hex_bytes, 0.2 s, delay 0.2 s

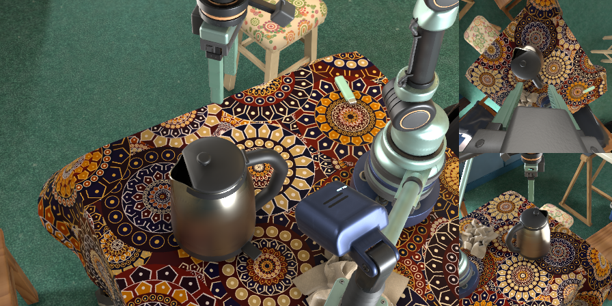R -6 670 605, 0 100 0, 32 0 95, 50. Camera 1844, 0 82 58, 100 0 0

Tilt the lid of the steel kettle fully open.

88375495780181457E600
